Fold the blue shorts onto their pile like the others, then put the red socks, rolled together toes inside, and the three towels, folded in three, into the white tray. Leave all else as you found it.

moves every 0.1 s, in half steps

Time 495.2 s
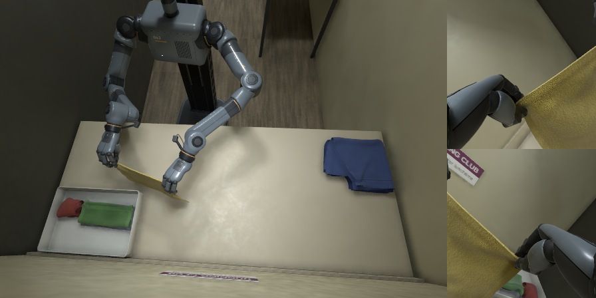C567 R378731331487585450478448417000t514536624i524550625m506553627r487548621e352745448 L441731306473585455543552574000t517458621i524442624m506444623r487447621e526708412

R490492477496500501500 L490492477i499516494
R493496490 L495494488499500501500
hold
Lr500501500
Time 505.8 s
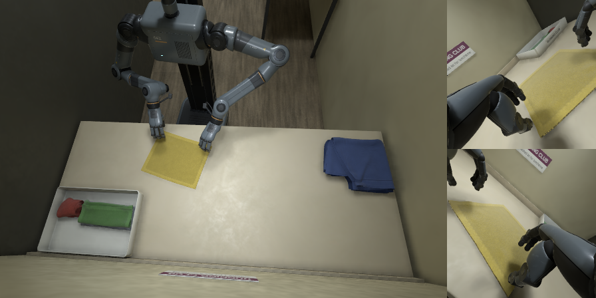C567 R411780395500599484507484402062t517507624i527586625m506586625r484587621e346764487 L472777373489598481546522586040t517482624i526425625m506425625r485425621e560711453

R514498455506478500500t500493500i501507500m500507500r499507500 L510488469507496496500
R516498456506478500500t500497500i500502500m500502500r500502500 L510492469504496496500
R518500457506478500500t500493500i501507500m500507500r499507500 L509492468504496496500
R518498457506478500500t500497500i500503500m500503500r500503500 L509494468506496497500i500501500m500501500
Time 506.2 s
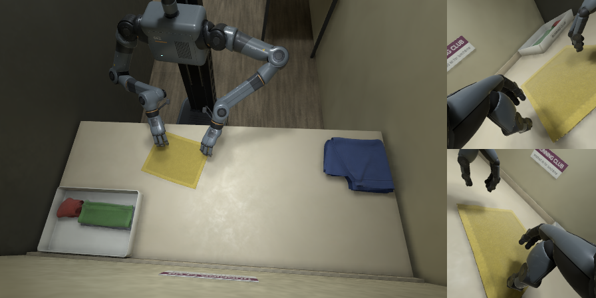C567 R414780385501599489523489403074t517502624i528592625m506592625r483592621e346761477 L474775367492599485544517588039t517481624i526425625m506425625r485425621e559709449

R518498457506476500500t500493500i501507500m500507500r499507500 L506494468506496497500
R521500457506474500500t500497500i500503500m500503500r500503500 L505494466506496497500t500499500r500501500
R522504459504474502500t500494500i501506500m500506500r499506500 L503494465506496497500
R523504460503476500500i500503500r500503500 L503496462506496497500
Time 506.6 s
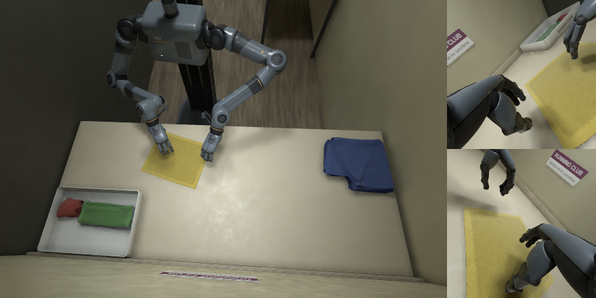C567 R418780377502600493539493408084t516496624i528597625m506597625r483597621e347757466 L475774360494599489542512590038t517480624i526426625m506426625r485426621e556710444

R525508462503476500500t501495500i500505500m500505500r500505500 L503496462504496496500
R526510463503476503500m500504500 L502496460504496496500t500499500m500501500e483500469
R525514464503476503500t500496499i500503500m500504500r500504500 L501496459506496497500i500501500e483504472
R523516466503476500500 L499496460504496499500e480506469
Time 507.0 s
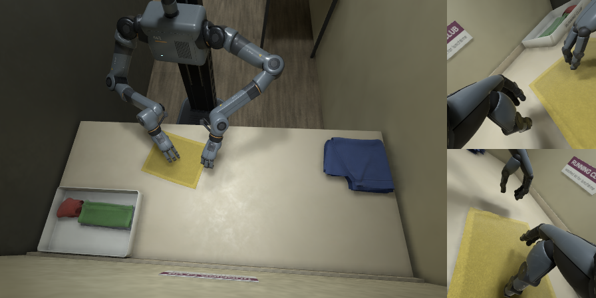C567 R424783369501600497556496417095t517491623i529603625m506603625r482602621e350752456 L475773352497600493539507592037t517480624i526426625m506427625r485426621e552711438

R519522470503478500500t500497499i500502499m500502499r500503500 L498498462503496497500e482510474
R515526475501482501500t500499500 L498498464503496497500
R511524482500488500500m500501500 L496498471504496499500
R506522492500494500500 L498500483
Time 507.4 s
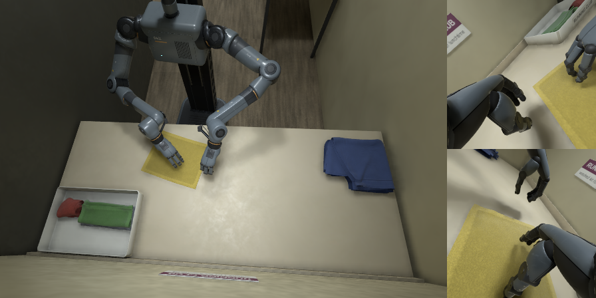C567 R427789363501600499567498426096t517489622i528600625m506605624r482605621e354750451 L474773344498600497536503593036t517480624i526427625m506427625r485426621e548713432

R502510496 L500498492
L500500497
hold
hold
R500502500
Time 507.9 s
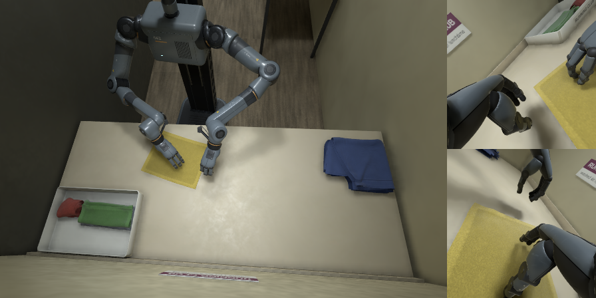C567 R427789362501600498567498426096t517489622i528600625m506605625r482605621e354750450 L474773343498600497536504593036t517480624i526427625m506427625r485426621e548713431

R500508500
R500516500
R500518500
R500516500
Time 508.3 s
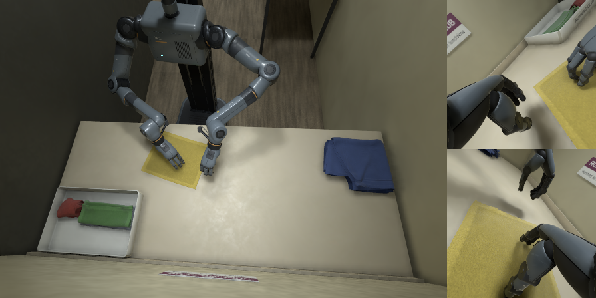C567 R427792362501600498567498426096t517489622i528600625m506605625r482605621e355750451 L474773343498600497536504593036t517480624i526427625m506427625r485426621e548713431

R499512501
R500508503
R500506500
R500506500
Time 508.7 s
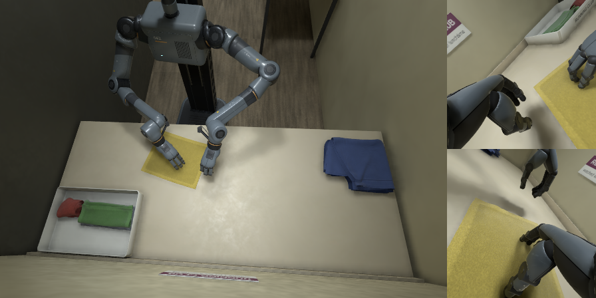C567 R427794362501600498567498426096t517489622i528600625m506605625r482605621e355751451 L474773343498600497536504593036t517480624i526427625m506427625r485426621e548713432

R500504500
R500504500
R500506500
hold
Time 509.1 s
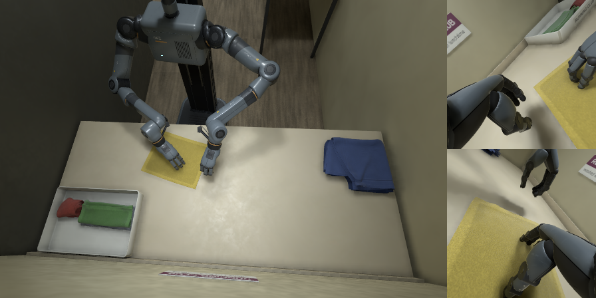C567 R428795362501600498567498426096t517488622i528600625m506605625r482605621e356751451 L475773343498600497536504593036t517480624i526427625m506427625r485426621e548713432

hold
Ri501505498 L500500500
Ri501506498
R499506501i501507498
Ri501507498
Rt501501500i500502499
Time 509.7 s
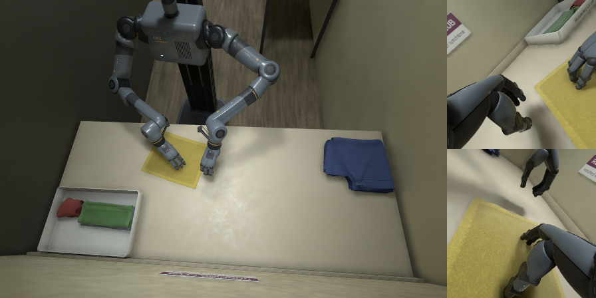C567 R428795362501600498567498426096t517488622i529607623m506605625r482605621e356751451 L475773343498600497536504593036t517480624i526427625m506427625r485426621e548713432

Ri500498501
hold
Rt501502501
hold
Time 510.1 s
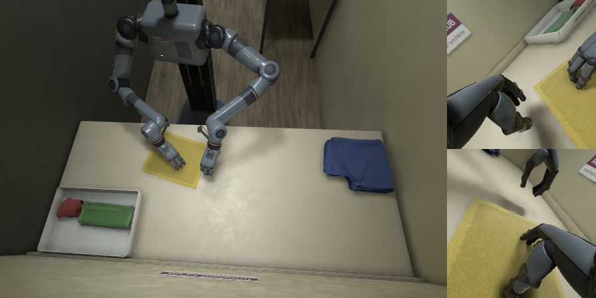C567 R427795362501600498567498426096t517488622i529604624m506605625r482605621e356751451 L475773343498600497536504593036t517480624i526427625m506427625r485426621e548713432

R499504501500504500500
R499506501500508500500
R499506501501512499500t500502500
R499506501501516499500
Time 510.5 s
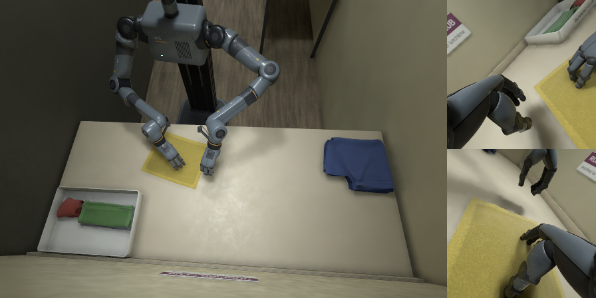C567 R427795362501600499564499423096t516489622i529605624m506605625r482605621e356752452 L475773343498600497536504593036t517480624i526427625m506427625r485426621e548713432

R497506500500518500500t501502500
R497506500500518500500
R496506501501518499500
R496506501501518499500t502501500
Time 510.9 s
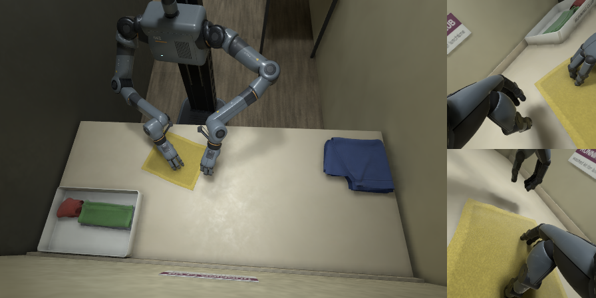C567 R427795362501600499553498415096t516490622i529605624m506606624r482605621e357754454 L475773343498600497536504593036t517480624i526427625m506427625r485426621e548713432

R494506500501520501500t502501500m500499500
R494506500501520501500t502503500
R496506501500518500500
R493506501500518500500
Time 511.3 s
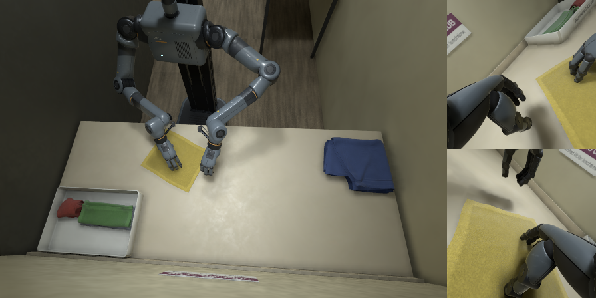C567 R426795362501600499541498409096t517492622i529605624m506606624r482605621e359756455 L475773343498600497536504593036t517480624i526427625m506427625r485426621e548713432

R493506501500518500500m500498500
R493506501501520501500
R493506501503520500500
R493506501501518499500m500499501
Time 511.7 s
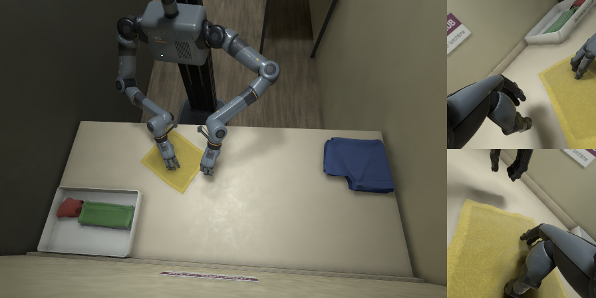C567 R425795362500600499529499404096t517493622i529605624m506605624r482605621e361758457 L475773343498600497536504593036t517480624i526427625m506427625r485426621e548713432

R492506500500518500500
R492506500501520501500
R491506502501520501500
R491508502501518501500t501501501
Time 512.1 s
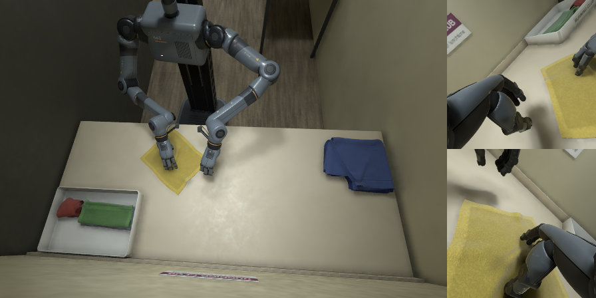C567 R423795363500600498516498401096t518493622i529605624m506606624r482605621e363760458 L475773343498600497536504593036t517480624i526427625m506427625r485426621e548713432

R493508501501514499500
R493506501501512499500
hold
Rm500498501
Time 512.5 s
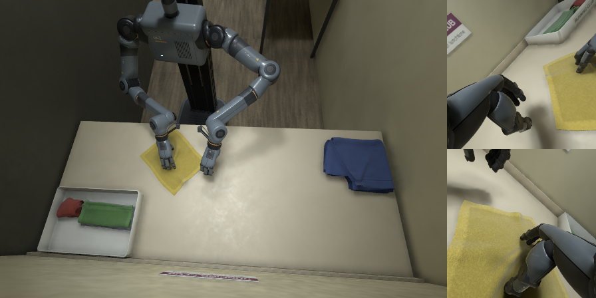C567 R422795363501600498508498400095t518494623i529605624m506605625r482605621e364760458 L475773343498600497536504593036t517480624i526427625m506427625r485426621e548713432

hold
hold
Rm500498500
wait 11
Rt500500499
Rt499500500
hold
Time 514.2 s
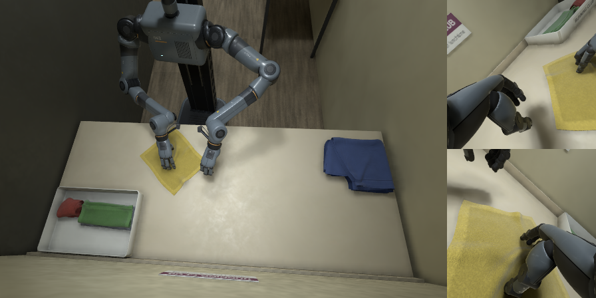C567 R422795363501600498508498400095t518493622i529605624m506605624r482605621e364760458 L475773343498600497536504593036t517480624i526427625m506427625r485426621e548713432

Rt500502501
hold
Rt500501500
hold
hold
hold
hold
hold
hold
hold
hold
hold
hold
hold
hold
hold
Rm500498501
hold
hold
hold
hold
hold
hold
Rm500498500
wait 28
Rm500499501
hold
hold
hold
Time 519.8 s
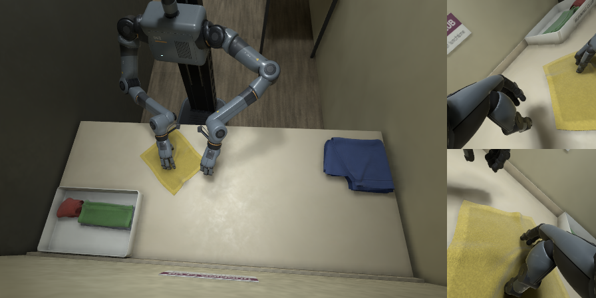C567 R422795363501600498508498400095t517493622i529605624m506605625r482605621e364760458 L475773343498600497536504593036t517480624i526427625m506427625r485426621e548713432

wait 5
Rm500498500
hold
hold
hold
R497508500501502501500
R497506500501504501500
R496506501501508501500
R496506501503512500500
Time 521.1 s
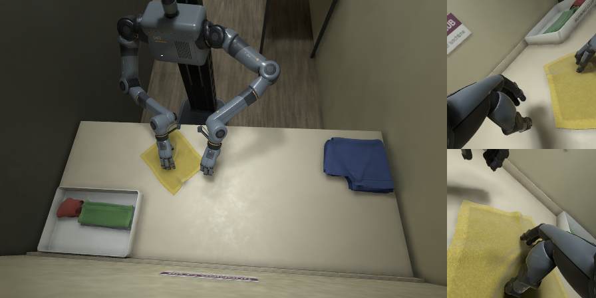C567 R422795363500600498505498400095t517493622i529605624m506605625r482605621e365761458 L475773343498600497536504593036t517480624i526427625m506427625r485426621e548713432

R496506501503514500500m500499500
R493508501501516501500
R493508501501516501500t501501500
R493506501503516500500
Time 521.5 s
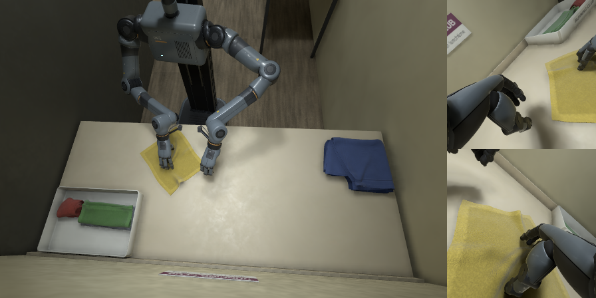C567 R421795363499600499494499400095t517494622i529605624m506605624r482605621e367761458 L475773343498600497536504593036t517480624i526427625m506427625r485426621e548713432

R493506501503518500500
R493506501500518500500t501501501m500499501
R493506501501516499500
R492508500503516500500
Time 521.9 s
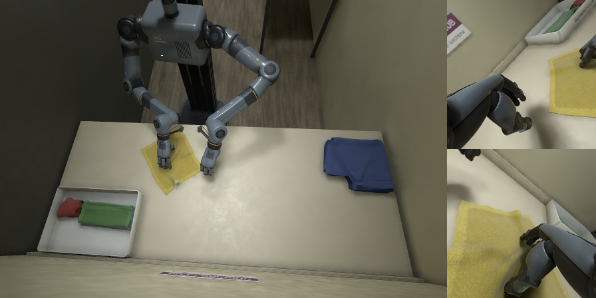C567 R420795363500600499483499402094t517494623i529605624m506605625r482605621e369762459 L475773343498600497536504593036t517480624i526427625m506427625r485426621e548713432

R492508500503516500500t501500500
R491508502503518500500
R491508502501518501500
R491506502501516501500t501500500
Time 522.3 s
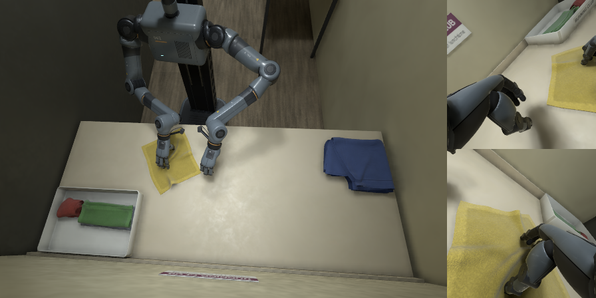C567 R419795363499600499471498404095t517494623i529605624m506606625r482605621e372762459 L475773343498600497536504593036t517480624i526427625m506427625r485426621e548713432

R491506502501516499500
R492508500501516499500
R492508500503516500500t501500500
R491506502503518500500m500498500
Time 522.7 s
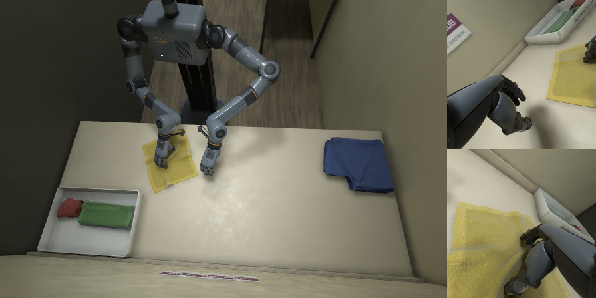C567 R418795363499600499461499408096t518493623i529605624m506605625r482605621e374763458 L475773343498600497536504593036t517480624i526427625m506427625r485426621e548713432

R490506501503518500500
R490508501503516500500
R490508501501516499500
R490506501501516499500t500501500m500499501
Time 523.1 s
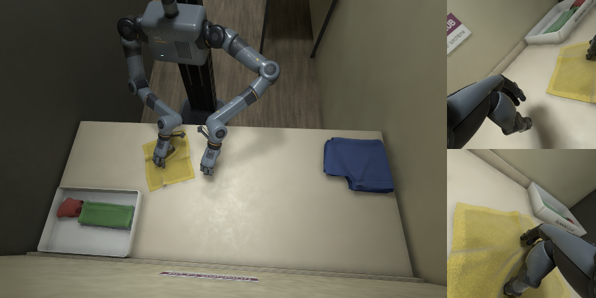C567 R416795363499600499450499413096t518493623i529604624m506605624r482605621e376763458 L475773343498600497536504593036t517480624i526427625m506427625r485426621e548713432

R490506501503518500500
R490506501503518500500
R492508500501516499500
R490506501501516499500
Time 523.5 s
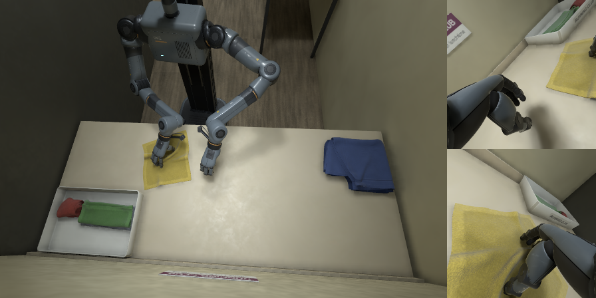C567 R415795363499600499441498420095t518493622i529604624m506605625r482605621e379763458 L475773343498600497536504593036t517480624i526427625m506427625r485426621e548713432

R490506501503516500500t500501500
R490506501503516500500
R491506502501516499500t499501500
R493506501501514499500
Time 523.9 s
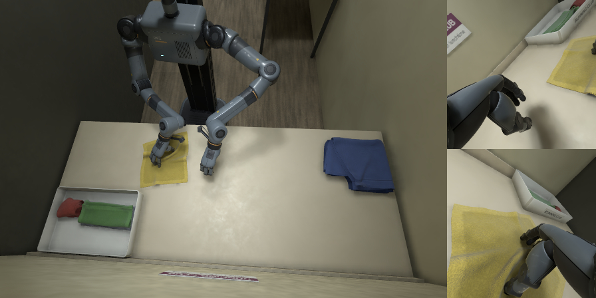C567 R413795364499600499432498427095t518493622i529604624m506605625r482605621e381762457 L475773343498600497536504593036t517480624i526427625m506427625r485426621e548713432

R493506501501510499500
hold
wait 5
Rt501500501
hold
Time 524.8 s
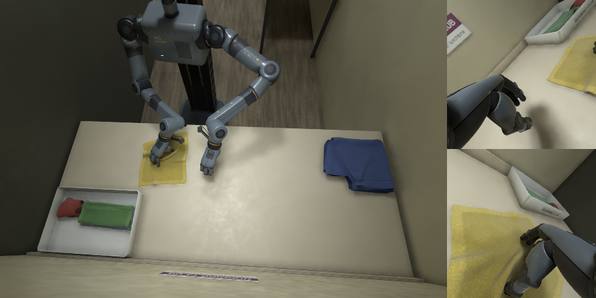C567 R413795364499600499429498429095t517493622i529604624m506605625r482605621e382762457 L475773343498600497536504593036t517480624i526427625m506427625r485426621e548713432

Rt501500500
hold
hold
hold
Rt500501500
Rm500499500
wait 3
Ri500499500
hold
